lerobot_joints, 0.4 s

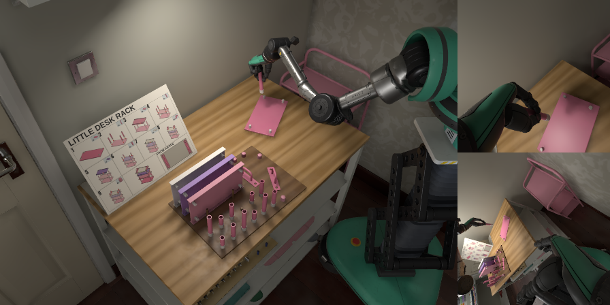R joints 8 55 -32 118 -81 56 -119, 306 -51 255, -49 86 -13, 64 26 -72, 96, tips 15 -12 123, 21 106 124, 4 106 125, -13 107 122, -28 104 102. L joints 10 41 18 80 25 -72 17, 452 595 182, -8 -4 -100, -79 -61 8, 2, tips 15 -37 124, 22 -49 123, 7 -60 125, -10 -43 56, -22 -42 51. Torso joints 381. Base. Camera -848 728 1152, 68 0 -74, 0 -100 -1
{"right_j1.pos": 8.3, "right_j2.pos": 54.6, "right_j3.pos": -31.9, "right_j4.pos": 118.3, "right_j5.pos": -80.9, "right_j6.pos": 56.4, "right_j7.pos": -119.4, "right_grip.pos": 100, "right_thumb_x.pos": 15.0, "right_thumb_y.pos": -12.1, "right_thumb_z.pos": 123.1, "right_index_x.pos": 21.1, "right_index_y.pos": 105.7, "right_index_z.pos": 124.2, "right_middle_x.pos": 4.0, "right_middle_y.pos": 106.3, "right_middle_z.pos": 125.3, "right_ring_x.pos": -12.5, "right_ring_y.pos": 106.7, "right_ring_z.pos": 121.6, "right_little_x.pos": -28.1, "right_little_y.pos": 104.4, "right_little_z.pos": 102.2, "left_j1.pos": 10.2, "left_j2.pos": 40.6, "left_j3.pos": 18.5, "left_j4.pos": 80.2, "left_j5.pos": 24.8, "left_j6.pos": -72.0, "left_j7.pos": 16.8, "left_grip.pos": 2, "left_thumb_x.pos": 15.4, "left_thumb_y.pos": -37.3, "left_thumb_z.pos": 123.8, "left_index_x.pos": 22.1, "left_index_y.pos": -48.8, "left_index_z.pos": 122.7, "left_middle_x.pos": 6.6, "left_middle_y.pos": -60.5, "left_middle_z.pos": 125.4, "left_ring_x.pos": -9.9, "left_ring_y.pos": -43.2, "left_ring_z.pos": 55.6, "left_little_x.pos": -21.7, "left_little_y.pos": -41.8, "left_little_z.pos": 50.8, "t1.pos": 380.5, "forward.pos": 0.0, "left.pos": 0.0, "turn_left.pos": 0.0}

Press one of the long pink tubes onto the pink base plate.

{"right_j1.pos": 8.3, "right_j2.pos": 54.6, "right_j3.pos": -31.8, "right_j4.pos": 118.4, "right_j5.pos": -80.9, "right_j6.pos": 56.4, "right_j7.pos": -119.4, "right_grip.pos": 100, "right_thumb_x.pos": 14.9, "right_thumb_y.pos": -12.0, "right_thumb_z.pos": 123.1, "right_index_x.pos": 21.1, "right_index_y.pos": 105.6, "right_index_z.pos": 124.3, "right_middle_x.pos": 3.9, "right_middle_y.pos": 106.3, "right_middle_z.pos": 125.3, "right_ring_x.pos": -12.6, "right_ring_y.pos": 106.7, "right_ring_z.pos": 121.6, "right_little_x.pos": -28.2, "right_little_y.pos": 104.3, "right_little_z.pos": 102.2, "left_j1.pos": 23.1, "left_j2.pos": 33.5, "left_j3.pos": 7.5, "left_j4.pos": 63.2, "left_j5.pos": 11.8, "left_j6.pos": -56.1, "left_j7.pos": 24.8, "left_grip.pos": 0, "left_thumb_x.pos": 14.4, "left_thumb_y.pos": -48.0, "left_thumb_z.pos": 120.0, "left_index_x.pos": 22.0, "left_index_y.pos": -48.5, "left_index_z.pos": 122.6, "left_middle_x.pos": 5.3, "left_middle_y.pos": -50.4, "left_middle_z.pos": 121.5, "left_ring_x.pos": -10.2, "left_ring_y.pos": -42.6, "left_ring_z.pos": 55.8, "left_little_x.pos": -21.0, "left_little_y.pos": -41.0, "left_little_z.pos": 51.5, "t1.pos": 380.5, "forward.pos": 0.0, "left.pos": 0.1, "turn_left.pos": 0.0}
